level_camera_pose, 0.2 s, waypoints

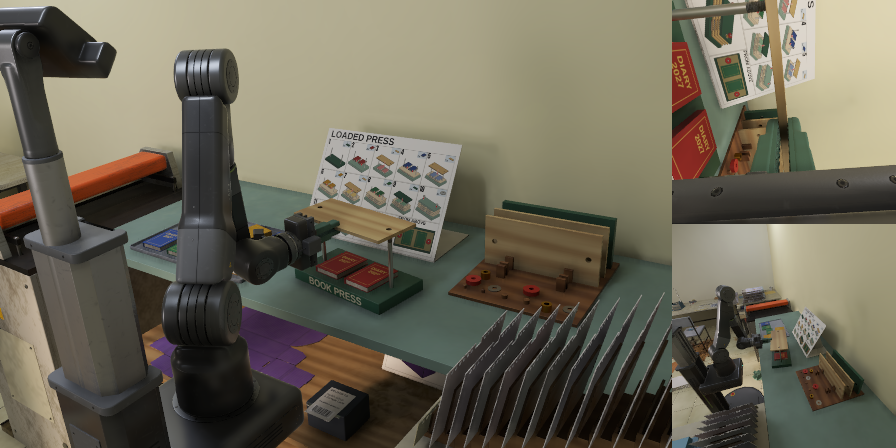R -45 590 1391, 72 0 70, 0 -100 0, 8. Base. Camera 760, -3 39 92, 100 7 0
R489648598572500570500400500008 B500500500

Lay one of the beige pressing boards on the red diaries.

R489649598572500569500400500000
